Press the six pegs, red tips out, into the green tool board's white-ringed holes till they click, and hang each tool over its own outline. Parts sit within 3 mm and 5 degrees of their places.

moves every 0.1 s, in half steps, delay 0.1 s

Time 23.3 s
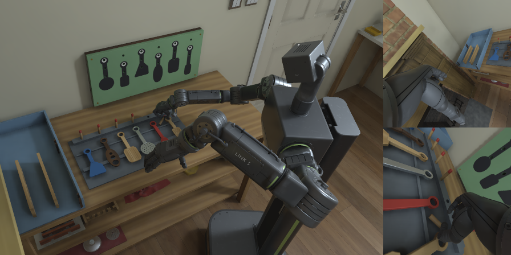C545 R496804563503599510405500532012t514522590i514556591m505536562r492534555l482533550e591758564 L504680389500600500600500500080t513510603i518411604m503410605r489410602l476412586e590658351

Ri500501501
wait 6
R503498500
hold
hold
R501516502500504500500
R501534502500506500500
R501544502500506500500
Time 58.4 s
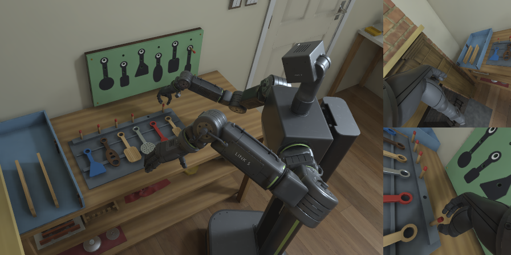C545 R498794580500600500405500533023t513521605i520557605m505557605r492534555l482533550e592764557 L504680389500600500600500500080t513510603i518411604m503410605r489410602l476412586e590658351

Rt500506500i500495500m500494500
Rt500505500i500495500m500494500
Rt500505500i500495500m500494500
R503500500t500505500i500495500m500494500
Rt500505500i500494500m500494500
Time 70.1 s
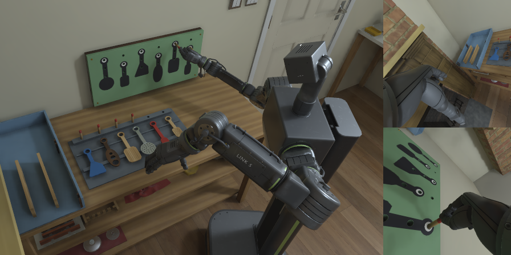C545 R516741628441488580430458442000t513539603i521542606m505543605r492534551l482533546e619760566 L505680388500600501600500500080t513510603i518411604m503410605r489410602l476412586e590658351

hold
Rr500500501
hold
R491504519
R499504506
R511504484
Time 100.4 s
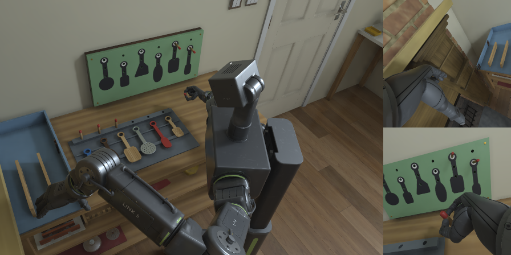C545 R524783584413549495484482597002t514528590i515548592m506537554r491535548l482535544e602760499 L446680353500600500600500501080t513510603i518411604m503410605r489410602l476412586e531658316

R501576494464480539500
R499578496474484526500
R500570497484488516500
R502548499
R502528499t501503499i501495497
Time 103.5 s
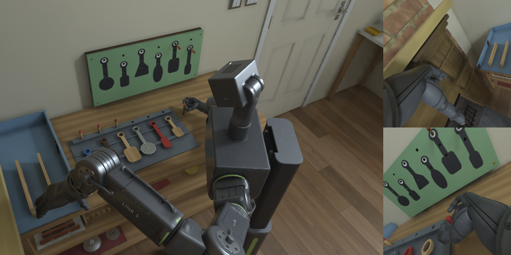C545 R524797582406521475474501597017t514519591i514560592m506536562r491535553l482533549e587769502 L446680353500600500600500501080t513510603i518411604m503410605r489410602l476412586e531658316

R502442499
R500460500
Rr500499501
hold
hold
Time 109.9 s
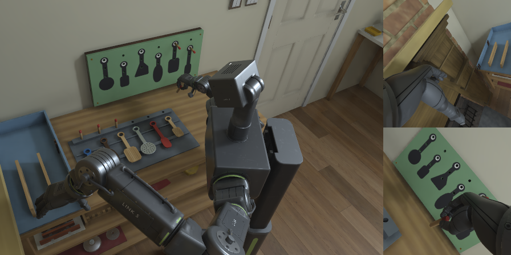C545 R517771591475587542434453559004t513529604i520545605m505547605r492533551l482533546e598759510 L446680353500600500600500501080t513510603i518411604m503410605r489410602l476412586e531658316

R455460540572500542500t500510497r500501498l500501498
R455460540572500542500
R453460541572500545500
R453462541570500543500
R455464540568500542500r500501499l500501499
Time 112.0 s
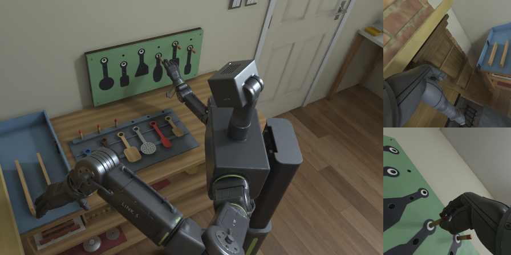C545 R495754614451498587478404486004t513529604i520545605m505547605r491536547l482535542e563769518 L445680353500600500600500501080t513510603i518411604m503410605r489410602l476412586e531658316

R497494512
R493496515
R493498515
R494498512
hold
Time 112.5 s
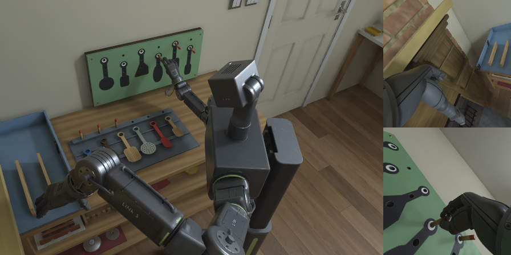C545 R493753617451498587478404486004t513529604i520545605m505547605r491536547l482535542e561768521 L446680353500600500600500501080t513510603i518411604m503410605r489410602l476412586e531658316

R497500507
Ri499497499
hold
hold
hold
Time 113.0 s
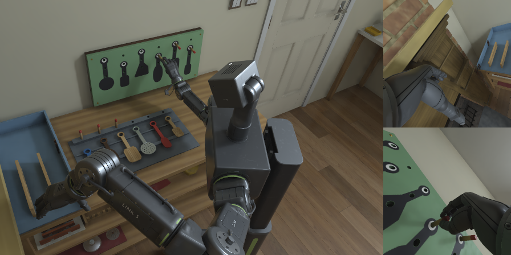C545 R493753617451498587478404486004t513529604i520545605m505547605r491536547l482535542e560768522 L446680353500600500600500501080t513510603i518411604m503410605r489410602l476412586e531658316

R497500507t501514495i498494498m499491496
R497500510t501515494m499491495
R495500511t501516494
hold
hold
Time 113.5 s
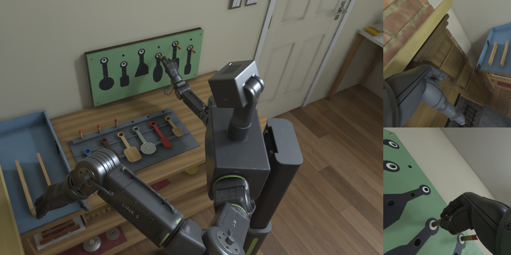C545 R492753618451498587478404485003t513530603i519545605m504546604r491536547l482535542e559767523 L446680352500600500600500501080t513510603i518411604m503410605r489410602l476412586e531658316

hold
R500500503t500511496i499495498m500493497
R502500499t500504499i500498499m500498499
R502502499t500499500i500501500m500501500
R502506499t500499500i500501500m500501500
R505506494t500498500i500502500m500502500
R511506487t500498500i500503500m500502500
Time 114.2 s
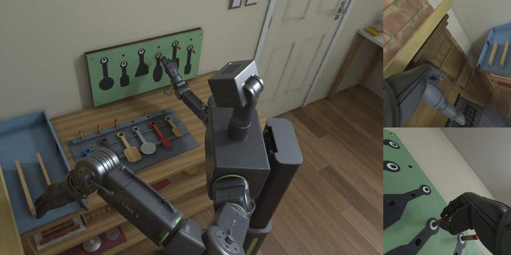C545 R492753618451498587478404486006t513528604i520546605m504548605r491536547l482535542e559767522 L446680353500600500600500501080t513510603i518411604m503410605r489410602l476412586e531658316

R519502479t500494500i500508500m500507500r500499501l500499501
R523500471i500508500r500499504l501498502
R522498472t500497500m501505500r500499503l500499503
R516498478t500502501i500497501m501497501r500499507l501499507
Rt500505500i500496500
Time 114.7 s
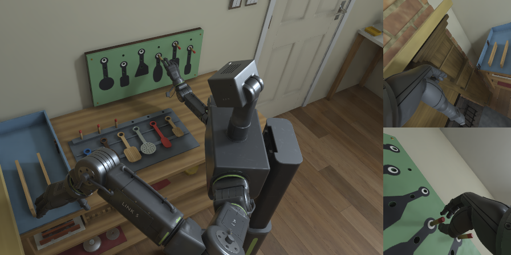C545 R495754614451498587478404486019t512523604i520555605m504555605r491535550l482533544e563769518 L446680353500600500600500501080t513510603i518411604m503410605r489410602l476412586e531658316

R503500498t500505501i500495500m500495500
Rt500505500i500493499m500494499l500500501
Rt500504500i500495500m500494499
Rt500505500i500495500m500495500
Rt500504500i500495500m500496500
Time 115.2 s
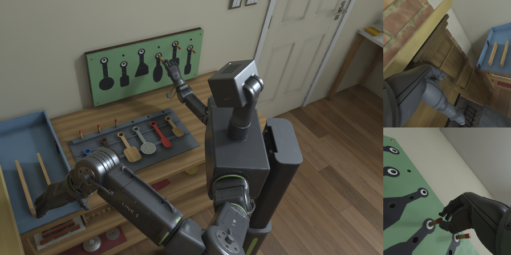C545 R496754613451498587478404486005t513529604i520547605m505547605r491534555l482533550e564770518 L446680353500600500600500501080t513510603i518411604m503410605r489410602l476412586e531658316

Rt500504500m500496500
Rt500505500
R500498500t500502499m500499499
R497496502t501508497i499495498m500497498r500500499l500500499
R496496505t501514494i498492497m499493497r500500497l500500498
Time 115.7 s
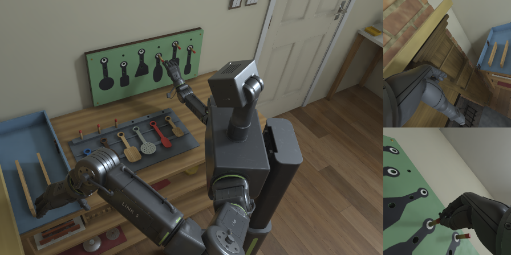C545 R496754613451498587478404486000t513534605i520543606m505543605r491534555l482533550e564770518 L446680353500600500600500501080t513510603i518411604m503410605r489410602l476412586e531658316

R494496509l501500498
R495496514t500503499i499498499m500498499l501501498
R493496517m501499500r500500498l501500498
R491496521t501505499i498496499m500498499r500500498l500500498
R487498527t501506498r500501498l500500498
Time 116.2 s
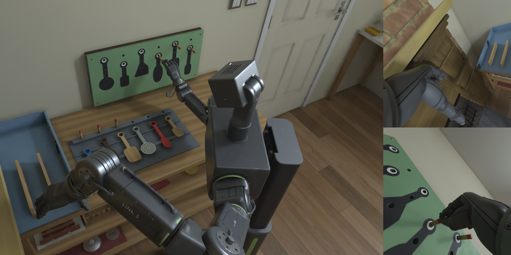C545 R495754614451498587478404485000t513536603i520542605m505541604r491534552l482533547e562769519 L446680352500600500600500501080t513510603i518411604m503410605r489410602l476412586e531658316

R485500528l500501499
hold
Rl500500501
Rt501505499r500500501
hold
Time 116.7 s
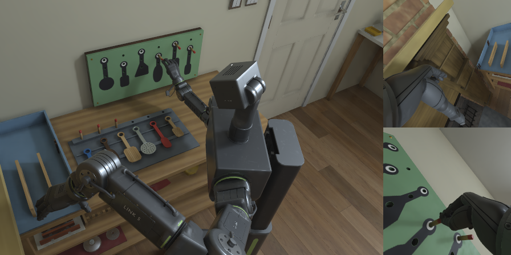C545 R494753615451498587478404485000t512537603i520542606m505541604r492535550l482534546e561768521 L446680352500600501600500501080t513510603i518411604m503410605r489410602l476412586e531658316

hold
R502504496
R513504471498500497500
R521510426492500489500
R519514383485500476500
R496520365476496460500t501501499i500501500m500501500r500500501
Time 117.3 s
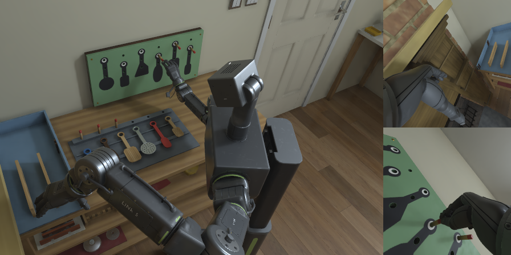C545 R495755612451501587476404487000t512536604i520542605m505541605r492535551l482534547e565770516 L445680354501600500600499501080t513510603i518411604m503410605r489410602l476412586e531658316

R462526369467492445500t500492500i501509500m501510500r500500502l501499502
R431534387462488436500t500486501i501514501m501515501l500499503
R411542401458484432500i500513500r500500502
R404546411455480431500t500491500m500508500r500500502
R402546413454476432500e471490545
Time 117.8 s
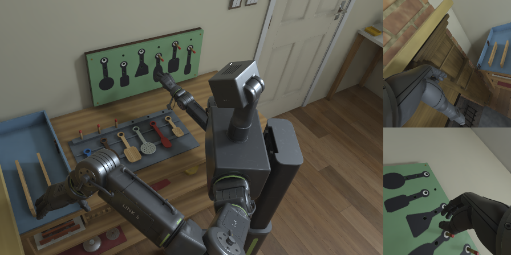C545 R487762587454537581443418506016t513525605i521553606m505554606r492535553l482533549e574775500 L446680352500600500600500501080t513510603i518411604m503410605r489410602l476412586e531658316

R402546413453474435500i500502500
R402544413452470436500r500499501
R402544415449468440500
R402546418448464441500
R402546418446462445500
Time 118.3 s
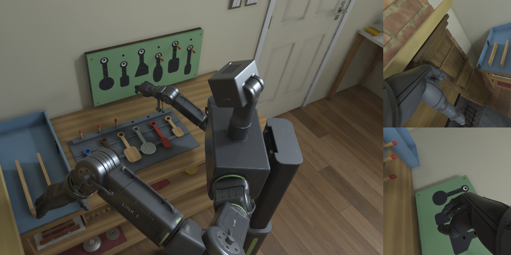C545 R466773568469578554411456513023t513521604i520557606m505557605r492534555l482533550e564772513 L446680353500600500600500501080t513510603i518411604m503410605r489410602l476412586e531658316

R403546420444462449500
R405544420444462454500e381446564
R413540427446464460500e390436560
R434538446457472472500e416442548
R459534468470482482500e444458528
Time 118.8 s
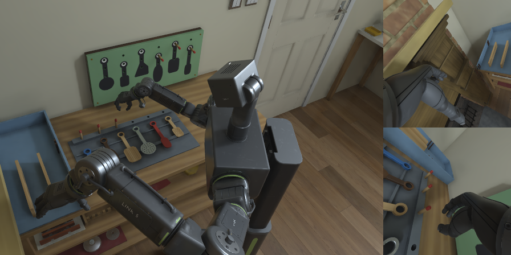C545 R447784550492599514400493497023t513521604i520557606m505557605r492534556l482533550e542762528 L445680353500600500600500501080t513510603i518411604m503410605r489410602l476412586e531658316

R481528484
R491518491490496497500
hold
hold
hold
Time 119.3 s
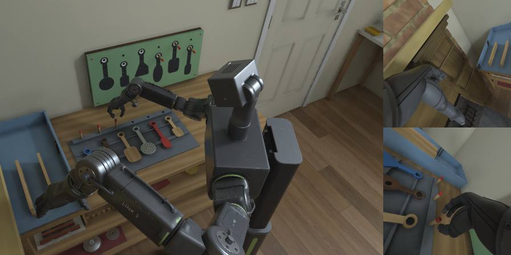C545 R441789545500600500401500490023t513521604i520557606m505557605r492534556l482533550e535757531 L446680353500600500600500501080t513510603i518411604m503410605r489410602l476412586e531658316

hold
hold
R497514500
R493532500503500500500
R493544500
R496546501t500502500i500496499m500498500
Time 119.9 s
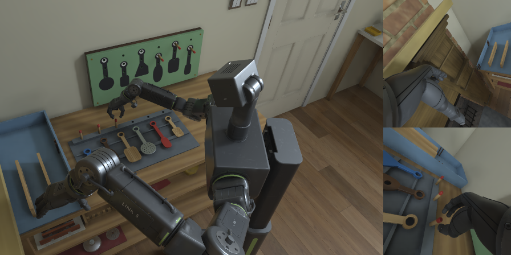C545 R441791545500600500401500490023t513521604i520557606m505557605r492534556l482533550e534757531 L446680353500600500600500501080t513510603i518411604m503410605r489410602l476412586e531658316

R500532500t500504500i500494499m500496500
R502518499t500504500i500494500m500496500
Rt500504500i500496500m500496500
Rt500503500i500496500m500496500
Rt500503500i500495500m500496500
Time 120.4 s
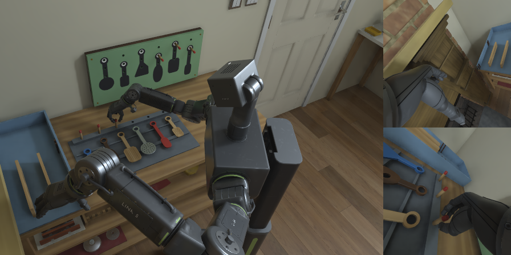C545 R440798545500600501401500490014t513525604i520551605m505553605r492534556l482533550e534759529 L446680353500600500600500501080t513510603i518411604m503410605r489410602l476412586e531658316

Rt500504500m500496500
Ri500495500m500495500
Rt500504500i500495500m500495500
R503486500t500502499i499498499m500499499
R503466500t500508497i499498498m500498498r500500498l501500499
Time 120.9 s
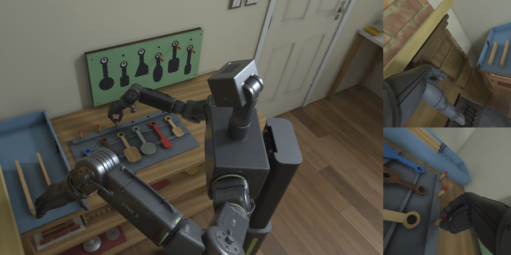C545 R440798545500600501401500490006t513528605i521545606m505548606r492534556l482533550e534759529 L446680353500600500600500501080t513510603i518411604m503410605r489410602l476412586e531658316

R505444504502500503500t501512496i498497498m500496497l501500498
R511430512509500506500r500500497
R527424527523500515500i499495499m499494498l501500498
R547422548540500525500i499494498r500500498l501500498
R562418566556500533500r500500498
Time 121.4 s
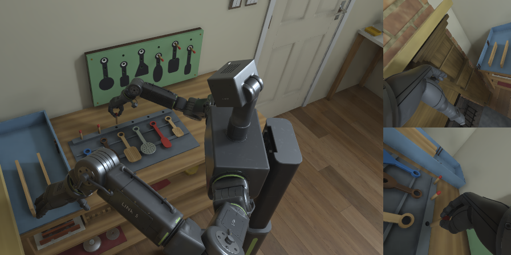C545 R441788547497600506401497490004t513531604i520546605m505549605r492534553l483533548e537757532 L445680353500600500600500501080t513510603i518411604m503410605r489410602l476412586e531658316

R573414578566500541500i499495498m500494497r500500498l500500498e613502512
R578412584572498542500e614508497
R579412589576500544500i499497499r500500498l500500498e612512484
R579414589576500544500e606510476
R578416591576500544500
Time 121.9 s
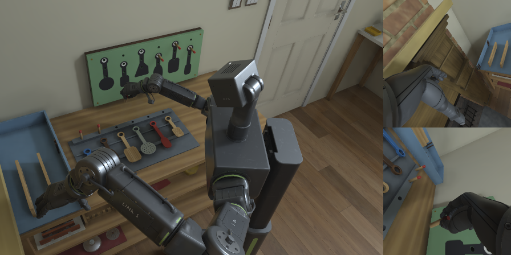C545 R454770564471583547404476483003t513531604i520544605m505548605r492533550l482533545e559757534 L446680353500600500600500501080t513510603i518411604m503410605r489410602l476412586e531658316

R579416593576500544500t500509497i499496498r500501498l500501499
R581416595577502545500
R579420593576502544500
R576422591573502543500
R560436580563502536500
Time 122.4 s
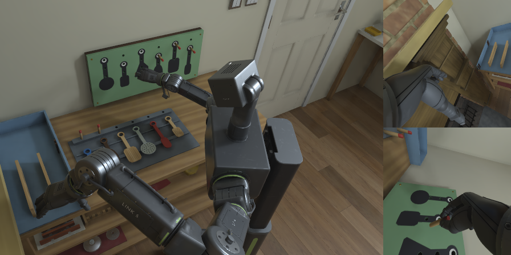C545 R469751584451536580415461466003t513531604i520544605m505549605r492534548l482534543e577756530 L446680353500600500600500501080t513510603i518411604m503410605r489410602l476412586e531658316

R539454568547502528500
R521474549530502518500i499497499r499501499l500501500
R508486531
R504492516
R503494508
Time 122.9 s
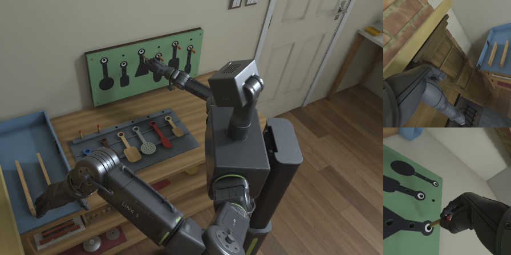C545 R476741597448500586422458453003t513531604i520545605m505549605r491535547l482534543e580752532 L445680353500600500600500501080t513510603i518411604m503410605r489410602l476412586e531658316

hold
hold
hold
R495504511505500504500
R491508521509498506500
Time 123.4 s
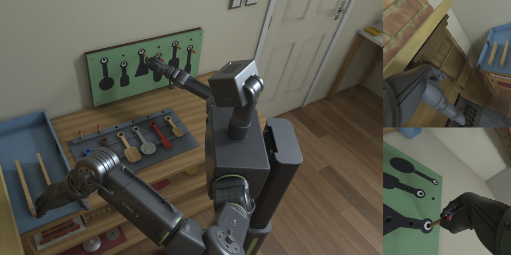C545 R476741599449500586422458453003t513531604i520545605m505549605r491535547l482535543e580752533 L446680353500600500600500501080t513510603i518411604m503410605r489410602l476412586e531658316

R489506523
R490500517
R493494510
R493492507
R493494510
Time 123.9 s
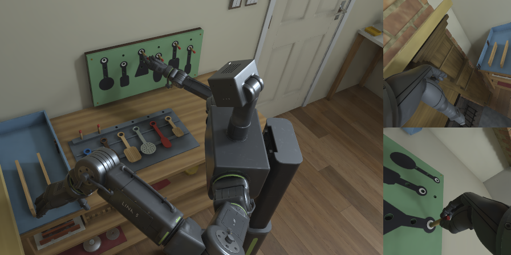C545 R474741602448495585424458451003t513531604i520545605m505549605r491535547l482535543e577751535 L446680353500600500600500501080t513510603i518411604m503410605r489410602l476412586e531658316

R492496513
R492498513t499509497m500493496r500501499
R494498512
hold
hold
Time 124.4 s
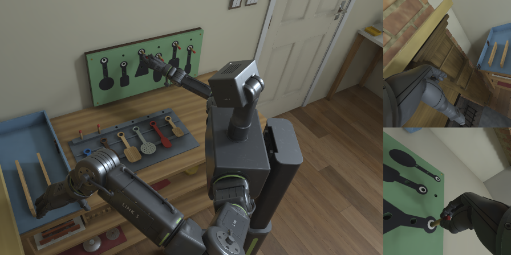C545 R472741604448495585424458451003t513531604i520544605m505548604r491536547l482535543e574750537 L446680353500600500600500501080t513510603i518411604m503410605r489410602l476412586e531658316

hold
R497502512t500511496m500492497
R494502516t500514495i499495498m500491496
R495502514
R497500510t500515494i498495498m499490495
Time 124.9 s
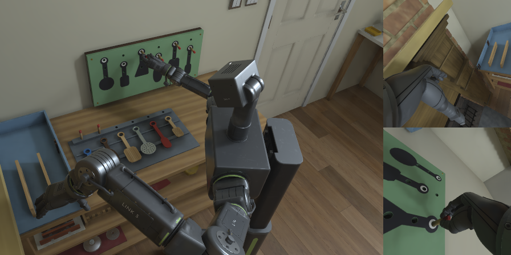C545 R471741606448495585424458451002t513531604i520543604m506549605r491536547l482535543e573750538 L446680353500600500600500501080t513510603i518411604m503410605r489410602l476412586e531658316

hold
hold
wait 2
R500500503t501510497i499497499m500492497
R500498500t500503499i500499500m500497499
R500502500t500499500i500501500m500501500
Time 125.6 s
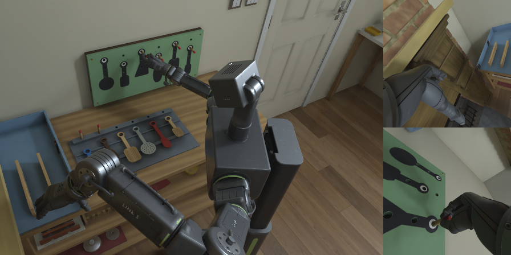C545 R471741606448495585424458451002t512532603i519544605m505549604r491536547l482535543e573749538 L446680352500600500600500501080t513510603i518411604m503410605r489410602l476412586e531658316

R502506499t500499500i500501500
R504508495t500499500i500502500m500502500
R511504487t500498500i500503500m500502500
R518500477t500494500i500508500m500505500r500499501l500500501
R524496468t501494500i500510500m500506500l500499503
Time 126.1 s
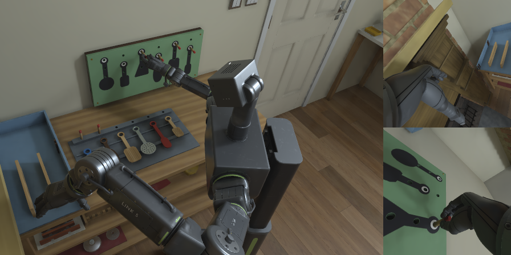C545 R471742605448495585424458451007t512529604i519546605m504552605r491536547l482535543e573750537 L445680353500600500600500501080t513510603i518411604m503410605r489410602l476412586e531658316

R522496469m501504500r500499505
R518496477t501502501i501498501m501497501r500499508l501499506
R509498489501500502500t500504501i500497501l501499505
Ri500496500m500495500
Rt500505500i500494500m500494500
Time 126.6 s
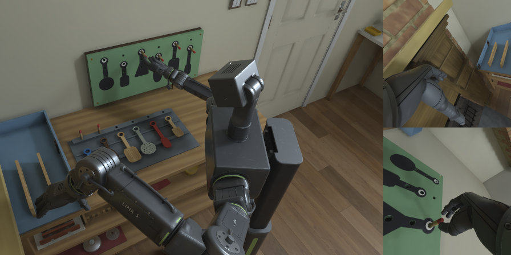C545 R475742600448495585423458451014t513526605i520552606m505554606r491534554l482533549e578752533 L446680353500600500600500501080t513510603i518411604m503410605r489410602l476412586e531658316

R502498499t500506500m500494500
Ri500495500m500494500
Rt500505500i500494500m500494500
Ri500497499m500498499
Rt500507498i499496499m500496498r500500499l500500499
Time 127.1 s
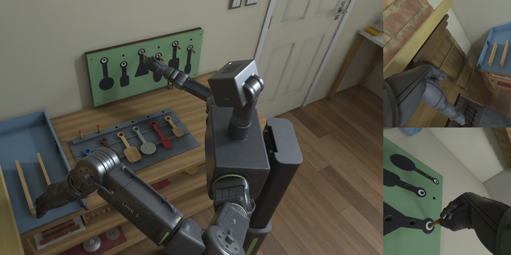C545 R475742600448495585424458451000t513533605i520545606m505546606r491534556l482533550e578753533 L446680353500600500600500501080t513510603i518411604m503410605r489410602l476412586e531658316

R500496500t501513495i498493498m499493497r500500497l500500498
R498494504t502518492i497491497m499491496l501500498
R496492505t501509497i499495498m499496498l501500498
R494494509t501503499i500498499m500499499r500500498l501500498
R494498512m500499500r500500498l500500498
